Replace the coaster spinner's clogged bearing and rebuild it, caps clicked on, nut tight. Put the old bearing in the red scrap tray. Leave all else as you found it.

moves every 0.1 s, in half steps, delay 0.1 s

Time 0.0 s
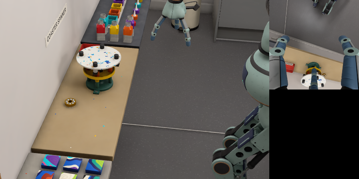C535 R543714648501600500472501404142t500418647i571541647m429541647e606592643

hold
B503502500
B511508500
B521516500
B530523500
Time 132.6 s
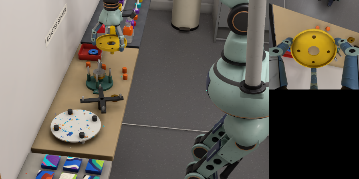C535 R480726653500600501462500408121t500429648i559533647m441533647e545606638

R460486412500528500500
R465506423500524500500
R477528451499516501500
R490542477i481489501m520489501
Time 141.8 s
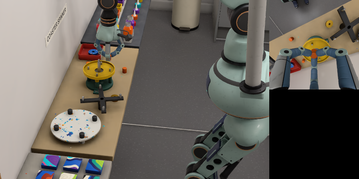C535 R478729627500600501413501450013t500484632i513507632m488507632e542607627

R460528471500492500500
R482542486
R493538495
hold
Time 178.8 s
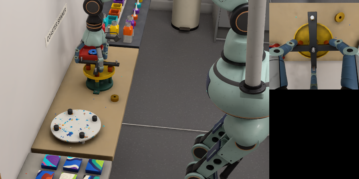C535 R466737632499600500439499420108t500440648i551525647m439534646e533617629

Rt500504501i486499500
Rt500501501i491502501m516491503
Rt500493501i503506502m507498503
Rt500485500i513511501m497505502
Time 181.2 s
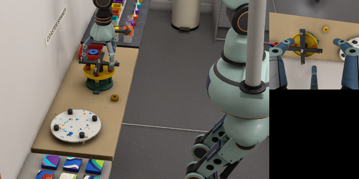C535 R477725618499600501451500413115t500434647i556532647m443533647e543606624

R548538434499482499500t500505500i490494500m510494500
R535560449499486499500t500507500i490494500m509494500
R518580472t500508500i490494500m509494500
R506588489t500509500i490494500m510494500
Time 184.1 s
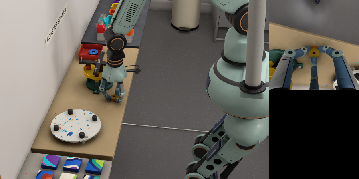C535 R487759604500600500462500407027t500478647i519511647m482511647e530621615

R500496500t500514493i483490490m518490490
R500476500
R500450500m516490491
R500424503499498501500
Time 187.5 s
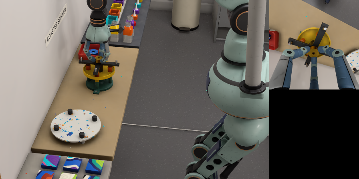C535 R470732631500600500467500406024t500479646i517510646m483510646e537612629

R503498500499600499500i484489490m516488490
R503500500499602499500
R503500500499602499500
R503498500499606499500
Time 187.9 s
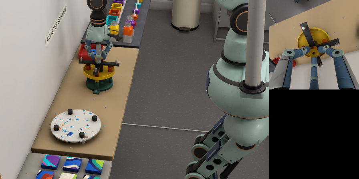C535 R470732631500600500412500452024t500479646i517510646m483510646e537612629

R503498500499604499500
R504498499500604500500
R504498499500604500500
R503498497499602499500
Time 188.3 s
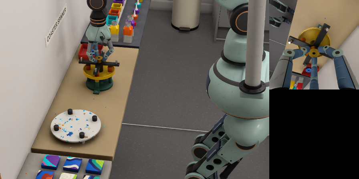C535 R470732632500600500404500527025t500479646i518510646m483510646e537612629

R503498497497604500500
R503498497497602500500
R503498497499602499500i483488490m515486490
R501498499499604499500
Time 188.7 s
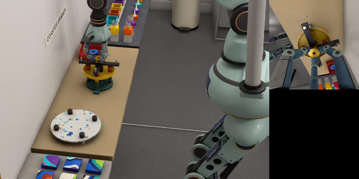C535 R470732632500600500449500586025t500479646i518510646m484511646e537612629

R502498496500604500500
R502498496500604500500
R500498497500604500500
R500498497499604499500
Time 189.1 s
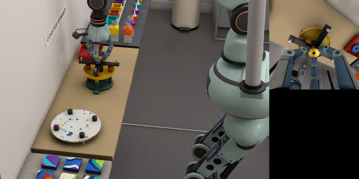C535 R470732632500600500523500597025t500479646i518510646m483510646e537612629

R500498497497604500500
R500498497499604501500
R500498497500602500500
R500498497500596500500
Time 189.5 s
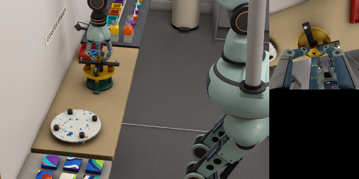C535 R471732632500600500585500553025t500479646i518510646m483510646e537612629

R499498499500560500500
hold
R499498499500504500500
hold
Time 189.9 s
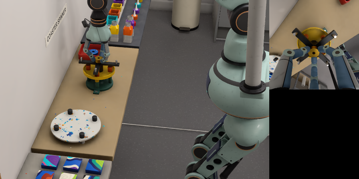C535 R471732632500600500598500520025t500479646i518510646m483510646e537612629

hold
Rt500511495i487492493m511490494
R499496499500496500500t500504498i495497498m504496498
R499496499500488500500t500499500i501500500m499500500
R499498499500472500500t500497500i503501500m497501500
R500498500500438500500t500495500i504502500m496502500
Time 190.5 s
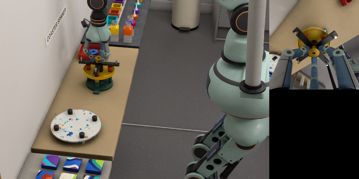C535 R471732631500600500597500526028t500477646i520511647m482511646e537612629

R500498500500408500500t500494500i505502500m494504500
R500500500500394500500t500496500i504502500m495503500
R500500500501390501500i502502500
R500500500501390501500
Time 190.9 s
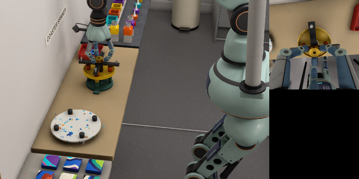C535 R470732631500600500559500581040t500472646i525514647m477514646e537612629

R500500500500392500500
R500500500500390500500
R500500500500392500500
R500500500501392501500
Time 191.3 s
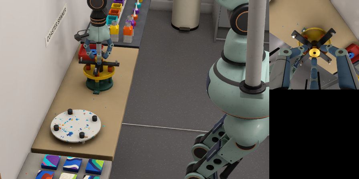C535 R470732631500600500482500598041t500471646i525514647m476514646e537612629

R500500500501390501500
R500500500500388500500
R500500500500390500500
R500500500501392501500
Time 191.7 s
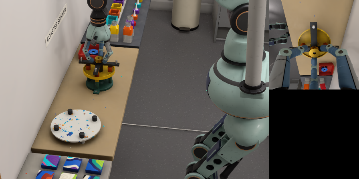C535 R470732631500600500415500553041t500471646i525514647m476514646e537612629

R500500500501392501500
R500500500500392500500
R500500500501392499500
R500500500501390501500
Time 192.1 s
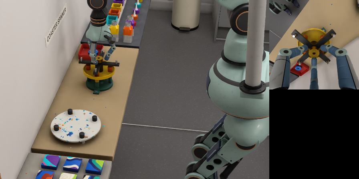C535 R471732631500600499403500475041t500471646i525514647m476514646e537612629

R500500500501392501500
R501500501501390501500
R500500500501392501500
R500500500501390501500
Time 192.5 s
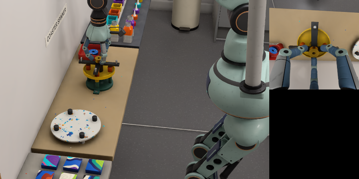C535 R471732631500600500452500412041t500471646i525514647m476514646e537612629

R500500500501392499500
R500500500501390499500
R500500500501392501500
R500500500501390501500
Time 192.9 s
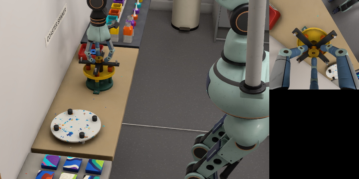C535 R471732631500600500530500405041t500471646i525514647m476514646e537612629

R500500500501388501500
R500500500500390500500
R500500500500398500500
R500500500500436500500
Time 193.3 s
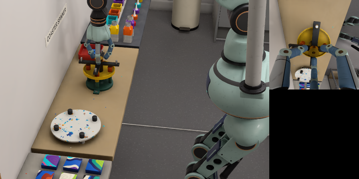C535 R471732631500600500590500457041t500471646i525514647m476514646e537612629

hold
hold
R500500500501500501500
hold
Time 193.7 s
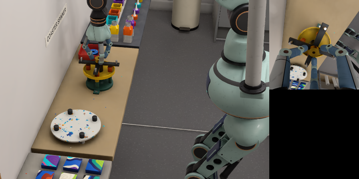C535 R471732631500600500597500475041t500471646i525514647m476514646e537612629

R500500500500500500500
hold
Rt500505500i495497500m504497500
R500500500500502500500t500511500i490494500m510494500
R500500500500506500500t500511500i490494500
R500500500500506500500t500501499i498499499m502499499
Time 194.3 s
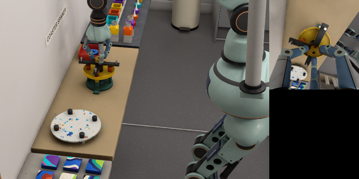C535 R471732631500600500597500475032t500476647i521512647m479512646e537612629

R501500499500514500500t500505496i493496495m506497496
R501502499499550499500t500511494i485492491m513492492
R500500500499588499500t500509496i489494494m509494495
R500498500500608500500t500509496i488495494m509494495
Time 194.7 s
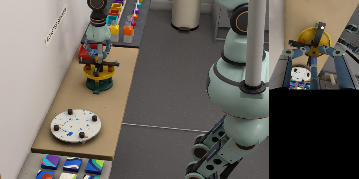C535 R470732631500600500590500457026t500477646i519510646m483510645e537612629

R500498500500610500500t500511495i487494493m511493494
R500498500499612499500t500512495i485493492m513492493
R500498500499612499500t500513494i484492491m513491492
R501498499500610500500i484492492
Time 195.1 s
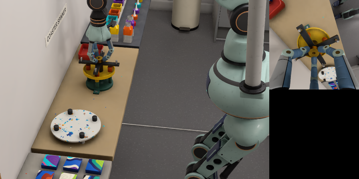C535 R470732631500600500531500405025t500478645i518510645m483510645e537612629

R501498499500610500500
R503498500497610500500
R501498501497610500500
R500498500499610499500
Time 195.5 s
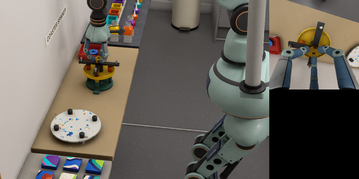C535 R470732631500600500452500413025t500479645i517510645m482510645e537612629

R501498499499610499500
R501498499499610499500
R501498499499612499500
R501498499500612500500
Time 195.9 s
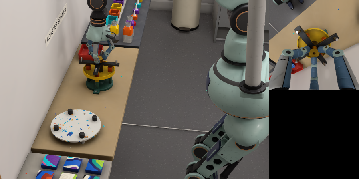C535 R470732631500600500403500476025t500479645i517510645m482510645e537612629

R501498499500610500500
R501498499499610499500
R503498500497612500500t500511496m514489492
R503498500499612501500
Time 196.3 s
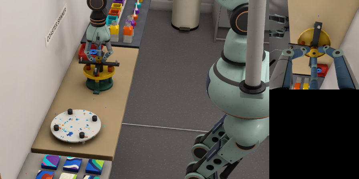C535 R470732631500600500417500555025t500479645i517510646m482511645e537612629

R501498499499610499500
R501498499499610499500
R501498499499610499500
R501498499500610500500
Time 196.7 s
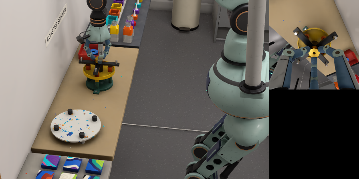C535 R470732632500600500484500599025t500479646i518510646m483510645e537612629

R501500499500612500500
R501500499500612500500
R501498499499610499500
R501498499499610499500
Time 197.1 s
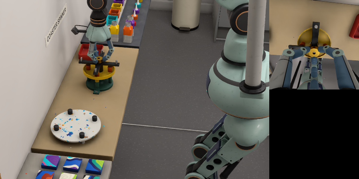C535 R470732632500600500562500579025t500479646i518510646m483510645e537612629

R501500499500602500500
R501500499500566500500
hold
hold
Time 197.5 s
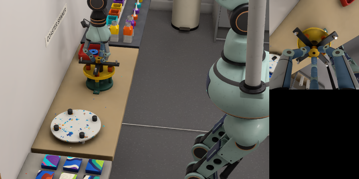C535 R470732632500600500598500522025t500479646i518510646m483510645e537612629

hold
Rt500506497i491496496m506495497
R501498499500498500500t500501500i499500500m501500500
R501498499500488500500t500498500i502501500m498501500
R500500497500472500500t500496500i503502500m496502500
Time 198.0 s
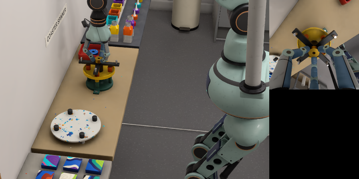C535 R471732632500600500598500521027t500477646i519510646m482510645e537612629

R500500500500440500500i503502500
R500500500500408500500
R500500500501392501500t500499500i502501500m498501500
R500500500501392501500t500499500i502502500m498501501
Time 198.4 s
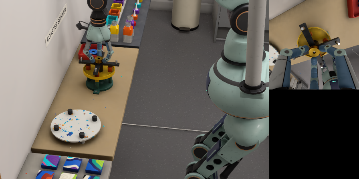C535 R471732631500600500580500560034t500474646i522512646m479512645e537612629

R500500500500390500500t500498500m498501501
R499500501500392500500m498501501
R499500501501392501500i501501500
R500500500501390501500
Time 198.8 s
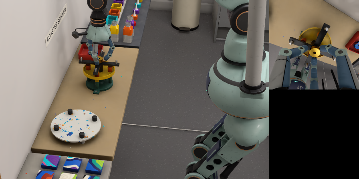C535 R471732631500600500512500599039t500472646i524514646m477513646e537612629

R501500499500390500500m499501500
R500500500500392500500
R499500501501390501500
R500500500501390501500
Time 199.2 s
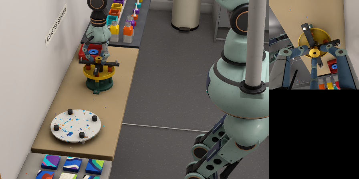C535 R471732631500600500436500577040t500472646i524514646m476514646e537612629

R500500500501390501500
R500500500500390500500
R500500500501388499500
R500500500503390500500
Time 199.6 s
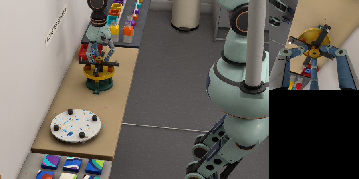C535 R470732631500600499400500506041t500472646i525514646m476514646e537612629

R500500500501390501500
R500500500500392500500
R500500500500390500500
R500500500501390501500
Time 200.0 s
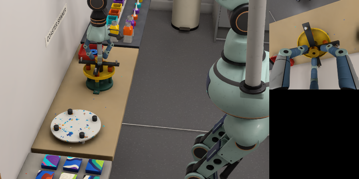C535 R471732631500600500428500431041t500472646i525514646m476514646e537612629

R500500500501388501500
R500500500501390501500
R500500500501390501500
R500500500501392501500
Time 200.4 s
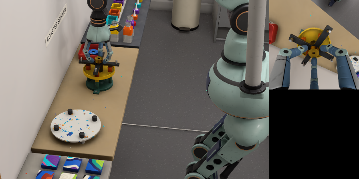C535 R470732631500600500502500400041t500472646i525514646m476514646e537612629

R500500500501390499500
R500500500501388499500
R500500500501388501500
R500500500500398503500
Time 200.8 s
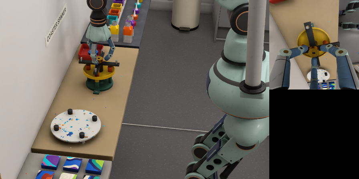C535 R471732631501600500574500432041t500472646i525514646m476514646e536612629

R500500500500436500500
R500500500
hold
hold
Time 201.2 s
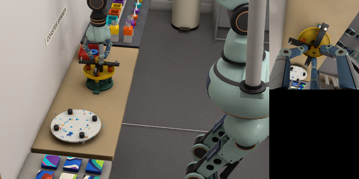C535 R470732631500600500597500475041t500472646i525514646m476514646e537612629

R500500500500502500500t500511500i490494500m510494500
R500500500500504500500
R500500500500506500500t500510500i491494500m509494500
R500500500500516500500t500502498i497498497m503498497
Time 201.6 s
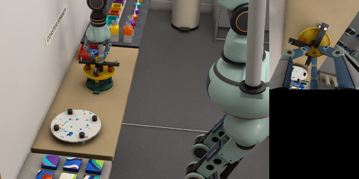C535 R470732631500600500596500473027t500478647i519511647m482511647e537612629

R500502500500552500500t500507495i490494493m510494493
R500502500500588500500t500513492i483491489m517490489
R501498501500606500500m516490491
R501498501499612499500
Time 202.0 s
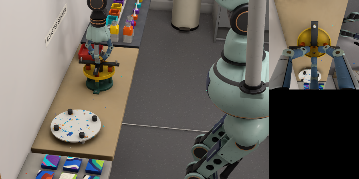C535 R470733631500600500574500433025t500479645i518510645m483510645e536612629

R503498500499610499500t500512495
R503498500499610499500i485491492
R503498500500612500500
R503498500500610500500
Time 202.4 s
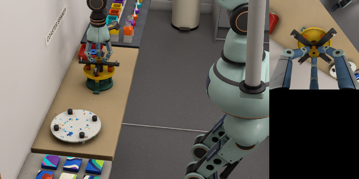C535 R470733631500600500501500400025t500479645i517510645m482510646e536612629

R503498500499612499500
R503498500497610500500
R503498500499610499500
R504498499499612499500
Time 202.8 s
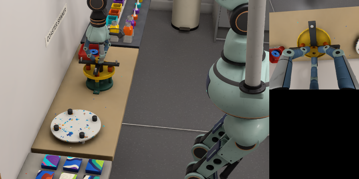C535 R470733632500600500428500431025t500479645i518510645m482510646e537612629

R503498497499612499500
R503498497497610500500
R503498497497610500500
R503498497499610499500
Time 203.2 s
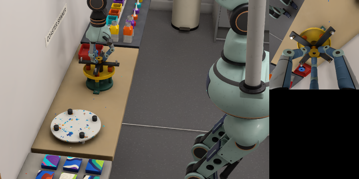C535 R470733632500600500400500507025t500480645i518511645m482511646e536612629

R500498497499612499500
R500498497500612500500
R500498497500610500500
R500498497499610499500
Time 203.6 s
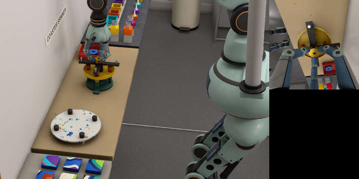C535 R470733632500600500437500578025t500480645i518511646m483511646e536612629

R500498497497610500500
R500498497499610501500
R500498497500612500500
R499498499499612499500
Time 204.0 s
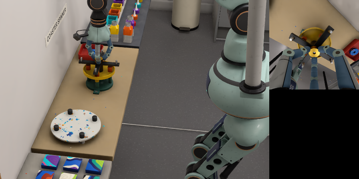C535 R471733632500600500515500599025t500480645i518510646m483511646e536612629

R499498499499610499500
R500498500500612500500
R500498500500610500500
R500498500500602500500
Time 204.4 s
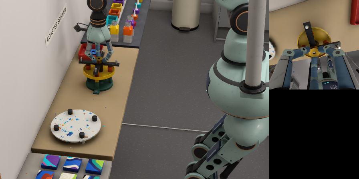C535 R471733631500600500583500556025t500479645i518510646m483511645e536613629

R500498500500564500500i484491491m514489491
R500498500500522500500
hold
hold
